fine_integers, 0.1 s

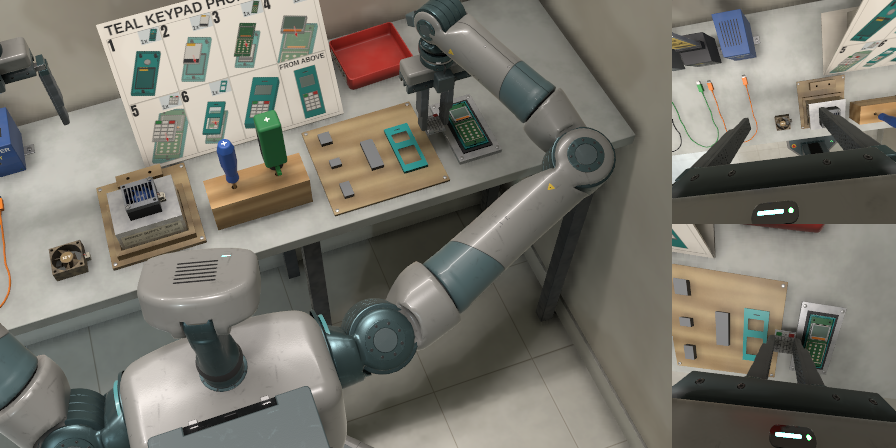R 508 -512 57, 0 1 -100, 0 -100 -1, 33. L 580 212 264, 0 0 -100, 0 -100 0, 128. Base. Camera -477 -65 1286, 55 -13 -83, -31 -95 -6
50775,-51189,5749,-31326,16,11,3284,58046,21208,26355,-31415,-7,39,12800,0,0,0

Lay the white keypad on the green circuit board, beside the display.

48938,-56618,4910,-31406,19,31,2870,58044,21248,26354,-31420,-7,21,12800,-21,7,0
